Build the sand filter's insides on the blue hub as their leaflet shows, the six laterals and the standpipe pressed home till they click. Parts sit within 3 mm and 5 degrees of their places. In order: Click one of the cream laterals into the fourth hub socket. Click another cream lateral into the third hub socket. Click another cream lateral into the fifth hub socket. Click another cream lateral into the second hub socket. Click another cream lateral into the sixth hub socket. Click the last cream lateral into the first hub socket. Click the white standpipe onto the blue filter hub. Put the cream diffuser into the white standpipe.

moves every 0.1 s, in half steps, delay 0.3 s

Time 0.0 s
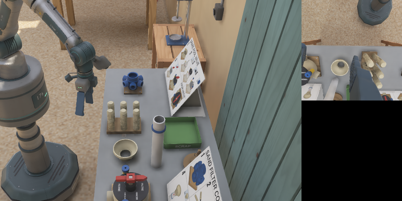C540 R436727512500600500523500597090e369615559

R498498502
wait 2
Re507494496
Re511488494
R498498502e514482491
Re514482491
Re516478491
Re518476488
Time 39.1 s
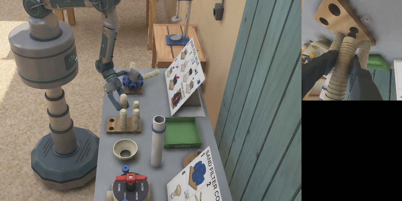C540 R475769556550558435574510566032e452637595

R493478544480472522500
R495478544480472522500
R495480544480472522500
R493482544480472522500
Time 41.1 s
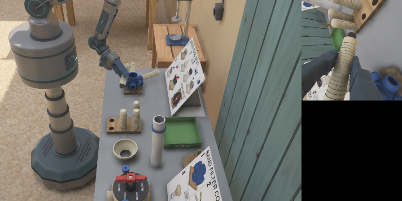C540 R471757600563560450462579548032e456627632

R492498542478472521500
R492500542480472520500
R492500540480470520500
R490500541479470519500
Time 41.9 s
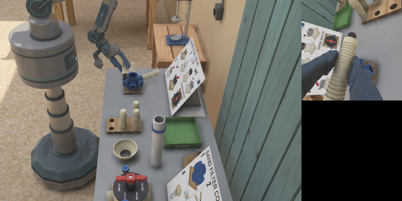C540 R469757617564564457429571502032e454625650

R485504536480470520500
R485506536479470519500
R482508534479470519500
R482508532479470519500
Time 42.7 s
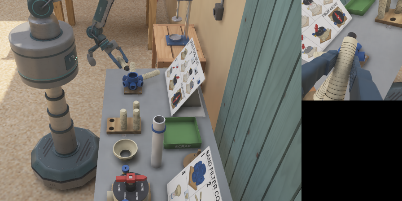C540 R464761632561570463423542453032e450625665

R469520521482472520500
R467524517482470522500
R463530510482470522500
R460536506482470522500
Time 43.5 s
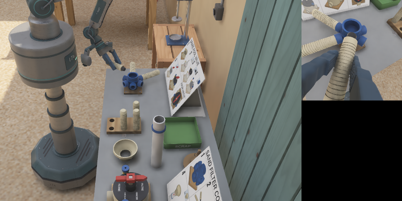C540 R452772639553578467444504417032e449633676

R485520495496492509500
hold
hold
R498498500500500500500
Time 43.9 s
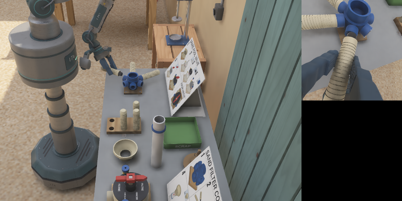C540 R447780638548581468454492411032e451641677

hold
R500506500
R502518500500500498500
R507524496
R513520493
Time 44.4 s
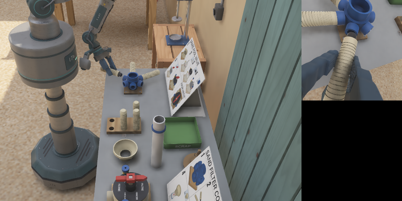C540 R447780638548582467454491411032e451641677

R514510491
R514502491500500498500
R514498491
R516496491
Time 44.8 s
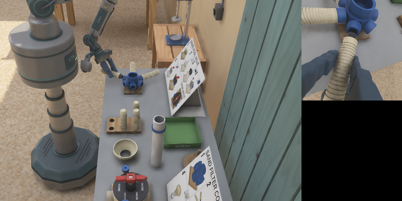C540 R449784638548581467454491411032e453646675

R518496488
R520498488
R518498488
R516498491
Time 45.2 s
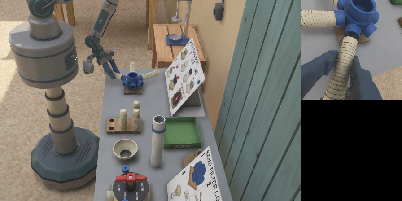C540 R453785636549581467454491411032e454645671

R520496490
hold
R515498493
R507498496
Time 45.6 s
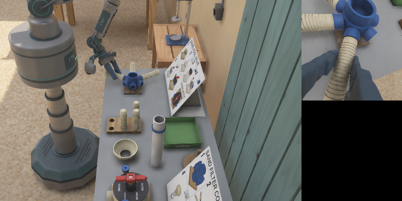C540 R454785635548581468455491411032e455644667

R502498500
R494498501
R490498502
hold
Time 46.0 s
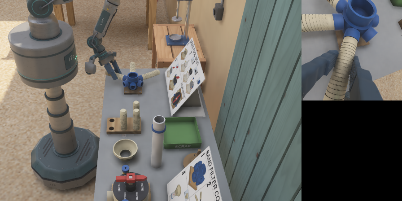C540 R455785635548581467455491411032e455644668

hold
R494498499500500498500
R497498496500500500520
hold
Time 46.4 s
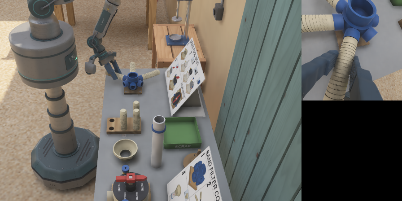C540 R455785635549581468455491411032e455644669

hold
hold
hold
hold
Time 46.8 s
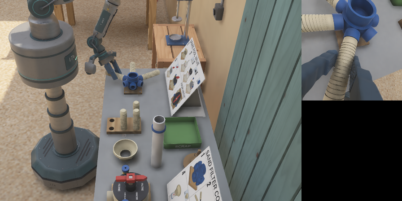C540 R454785635549581468455491411052e455644668

R498496498
R495492497
R495486495
R493470495
R493456497
R497446496505508495500
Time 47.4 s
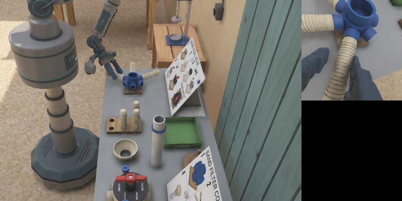C540 R454784635548581468455491411052e455643668

R509448494512518487500
R518456488517526482500
R522464485521528481500
R523470483521530481500
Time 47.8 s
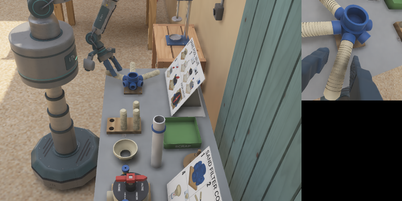C540 R454775634549581468452494413052e453634666

R523474481520530480500
R520480480520530480500
R518482480523528481500
R518482476523528481500
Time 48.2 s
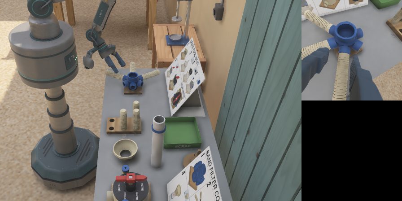C540 R458769631553579468436513424052e453628660

R517484472523530481500
R514488471523530481500
R512492471522528479500
R510494467521528481500
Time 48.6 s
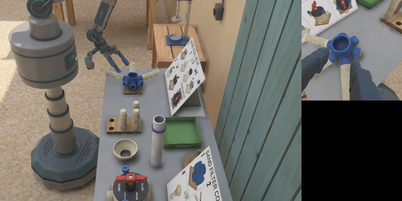C540 R463765627557576469425533443052e454626653

R507496466521528481500
R507496464523528481500
R505498462523528481500
R507498462522528479500
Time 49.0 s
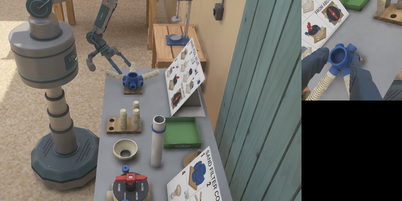C540 R466764621560573468421550465052e456627645

R505500462522528479500
R503502463525526481500
R502502461525526481500
R500502461523528481500
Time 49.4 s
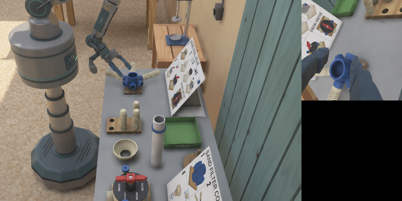C540 R467764614564569467424565490052e458631635

R500502461523528481500
R500502461522526479500
R500502459524526479500
R498504460525526481500
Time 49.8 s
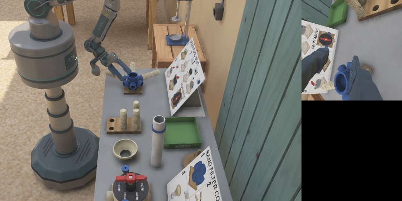C540 R468765606566566466434574515052e458635625

R498504460523526481500
R498504460522526479500
R498504460522528479500
R498504460524528479500
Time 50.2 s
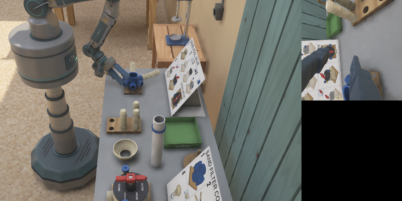C540 R468766598569563464450577539052e458639614

R496504460524526479500
R496504458522526479500
R496504458522526479500
R497504458522526479500
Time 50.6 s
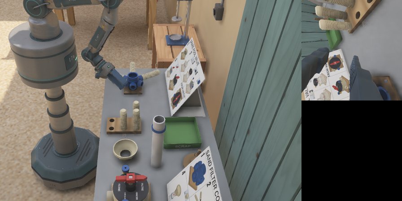C540 R468767589570559460471575560052e457643604

R496504458524526479495
R496504458524524479500
R496504458524524479500
R497504456522526479500
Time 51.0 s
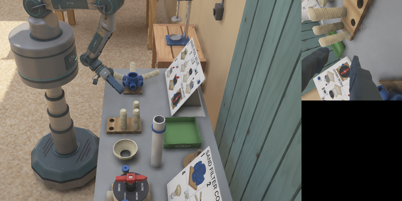C540 R468769581571555456494567574052e454646595

R497504456522526477500
R497506458522526477500
R497506458524524477500
R499504455524524479500
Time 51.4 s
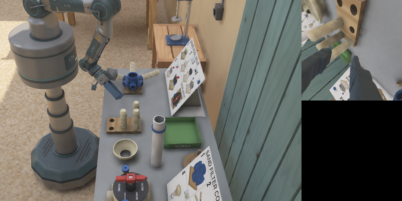C540 R467770572571552453517552584047e450649586

R499504453522524479500
R501504455522524477500
R503504456522524477500
R507502456524524477500
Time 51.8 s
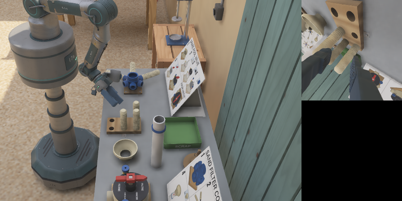C540 R467772562570549449539533586047e446650579

R509502455522524477500
R507500462519520482500
R505500473514514487500
R503498487507508493500
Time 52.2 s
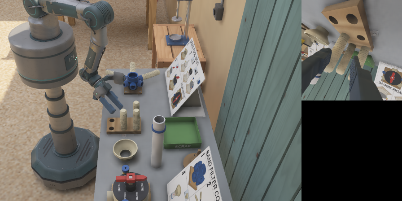C540 R468773553569547445557511581047e443652574

hold
hold
R498496502
hold
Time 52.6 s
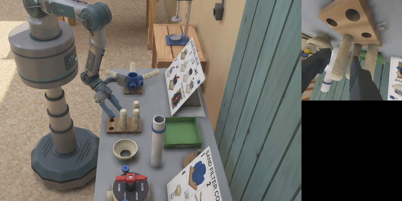C540 R469774548568546442565500576047e442652573

R503500495
R514508487
R524516477
R532522469
R530520467
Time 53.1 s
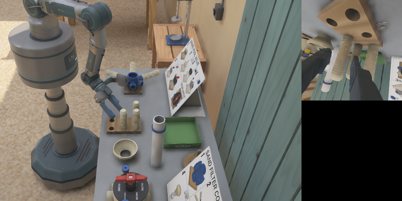C540 R470774547568545442565500576047e442652572

R523516471
R512510481
hold
R500498500
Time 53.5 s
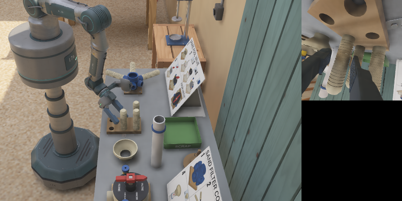C540 R476779540568545442565500576047e441656571

hold
R498496500500500500460
R498498502500500500460
R498498502500500500460
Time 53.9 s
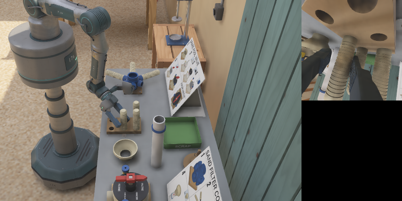C540 R477780538568546442565500576047e441656570

hold
hold
R498496502500500498463
hold
hold
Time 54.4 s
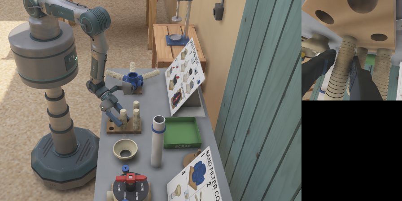C540 R477780538568546442565500576033e441656570

R500486502
R500468502
R490450510503498505500
R474442524509498513500
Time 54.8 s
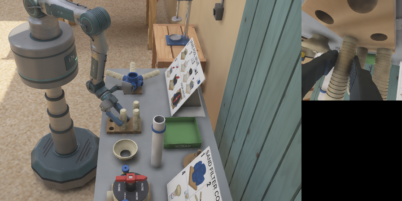C540 R477779538568545442565500576032e441656570

R463448540513498522500
R463462557518498529500
R472478571521496532500
R485486579523494534500
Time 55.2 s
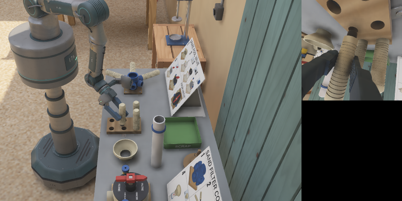C540 R473769542565553445564501577032e439641572

R500490582523492534500
R515492583525492534500
R525496585525492534500
R535498583525492534500
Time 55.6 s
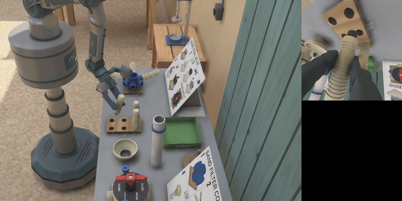C540 R470766557552573457560503580032e440624583

R542502577527490531500
R551506571528490529500
R554512564528490529500
R559514561530490529500
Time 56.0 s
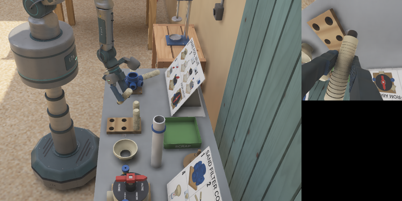C540 R477766572536589473555503583032e442614596

R561516559532490526500
R562516555531490524500
R566514554531490522500
R560516555533490522500
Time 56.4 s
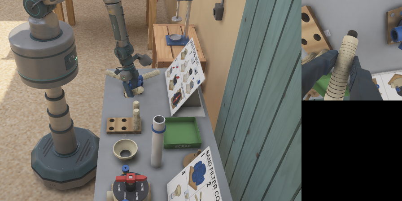C540 R488770584518598494550496586032e445617601

R558516555535490521500
R554516554535490519500
R550514555535488519500
R544514556536490517500
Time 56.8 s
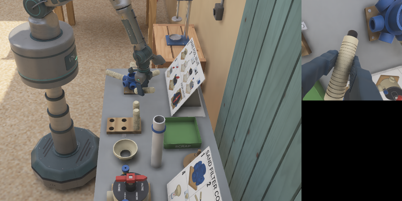C540 R501773595502599516546484588032e451629602

R538512557536490517500
R532512559534490518500
R523510554531492514500
R513508544525494511500
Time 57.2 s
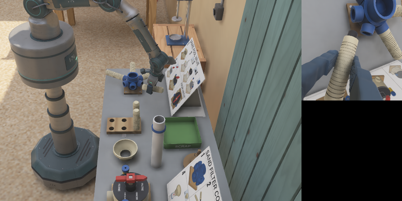C540 R511776606487591539542470585032e457647602

R504504530518496507500
hold
hold
hold
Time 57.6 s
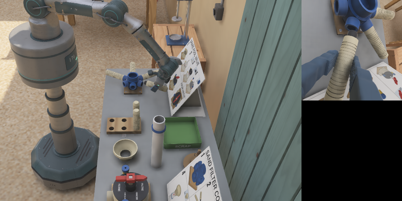C540 R515778615477582553541459581032e459664603

hold
hold
R494514499500500502500
R488526500500498502500
R482528502
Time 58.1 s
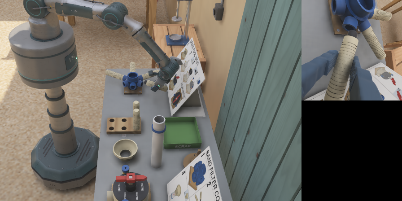C540 R515778615477581554541458581032e459665603

R481516506
R479506508
R479500508
R479498508
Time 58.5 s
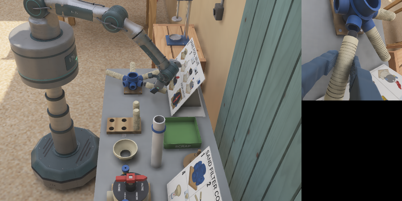C540 R512783616475580554541458581032e459668603

R478496511
R478496513
R476496513
R478498511
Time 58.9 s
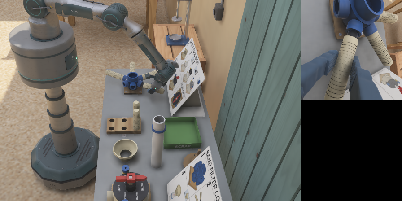C540 R509784617476581554541458581032e459664603

R478498511
R476498511
hold
R485500507
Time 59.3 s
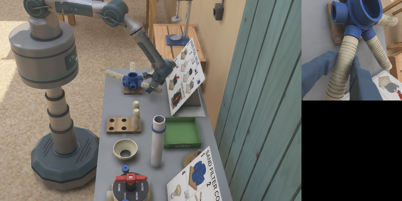C540 R506783618477581554540458581032e459660604

R493500504
R498498500
R504498497
R505498497
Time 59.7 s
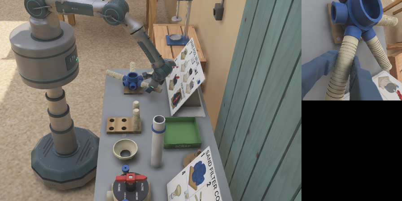C540 R506783619477581554540458581032e459660604

hold
hold
R502498500
R498498502500500500520
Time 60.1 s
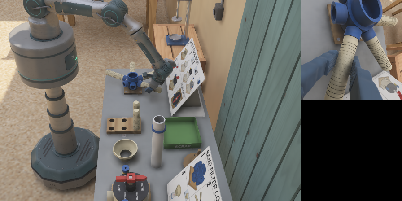C540 R506783619476581554540458581032e459662604

hold
hold
hold
hold
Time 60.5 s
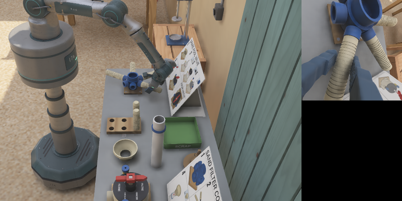C540 R507784619476581554541458581053e459662604

R498490500
R498482500
R499466496
R496456489498500498500
R494448471491504494500
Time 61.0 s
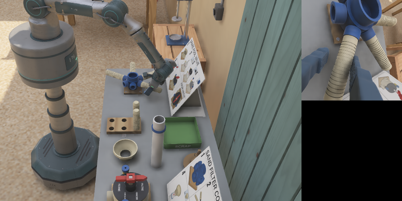C540 R507782619476581554541458581052e459661604

R487452458482510489500
R486466452472514485500
R482484453468516482500
R483498457467516480500
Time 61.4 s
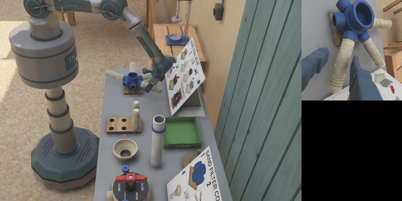C540 R506774613481585550542461582052e457648602

R481502457467516480500
R479504457465516481500
R479504457465516481500
R477504458467516480500
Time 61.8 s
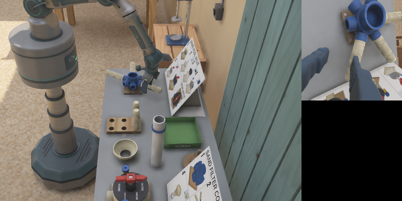C540 R502772604497595531547474584052e453632602

R477504458467516478495
R473506459467516478500
R473504459467516478500
R471504459467516478500
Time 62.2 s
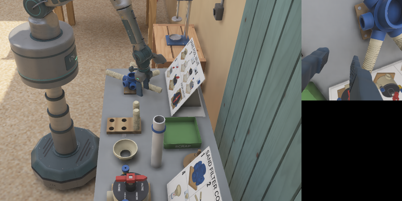C540 R498774595513599509554486583052e450624604

R471502459469516476500
R465504456469516476500
R468500453469516476500
R472498453469516476500
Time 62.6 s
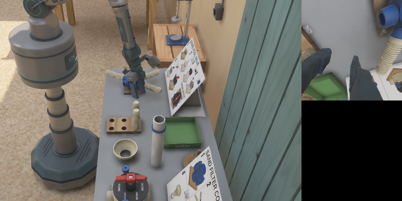C540 R494774587528595485561495579047e449622606

R476498454468514474500
R478498453468514474500
R484494452468514474500
R490492451470512473500
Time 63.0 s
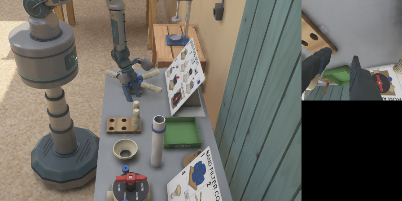C540 R488774577540584463569499573047e451626605

R496492450470510473500
R499494457475508477500
R502494469480508482500
R501496484
